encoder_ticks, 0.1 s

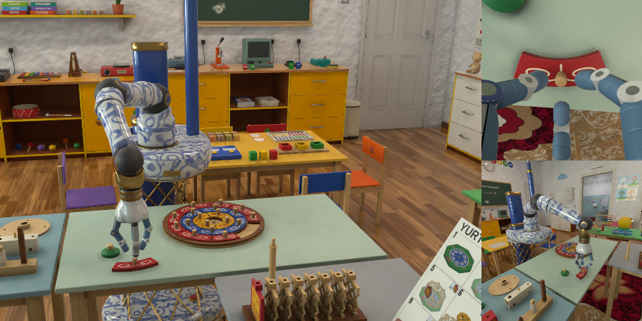R joints 31 74 46 61 -50 66 -53, 635 -107 804, -1 0 -100, 41 91 0, 32, tips 0 -24 146, 21 12 147, -21 12 146. Torso joints 532. Base. Camera 1974 -112 1480, -93 21 -31, 21 98 1
2403,2885,2575,2739,1479,2794,1448,32,0,-24,146,21,12,147,-21,12,146,532,0,0,2048

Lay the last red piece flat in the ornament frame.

2400,2886,2574,2737,1475,2790,1442,32,0,-24,146,21,12,147,-21,12,146,532,0,0,2048
